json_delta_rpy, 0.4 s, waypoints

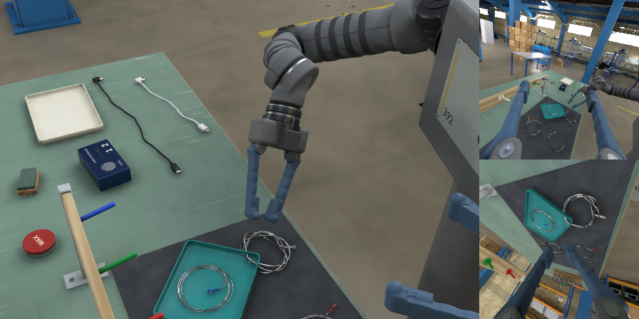R 438 3 982, 28 59 -76, -87 -17 -45, 25. L 331 348 1254, 68 -73 -7, -73 -68 8, 124. Camera 566 682 1660, -10 -77 -63, -99 12 0

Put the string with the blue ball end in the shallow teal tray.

{"right": {"position": {"x": -1.5, "y": -0.9, "z": 2.5}, "rotation": {"roll": -0.1, "pitch": 0.3, "yaw": 0.3}}, "left": {"position": {"x": 0.1, "y": 0.0, "z": -0.1}}}
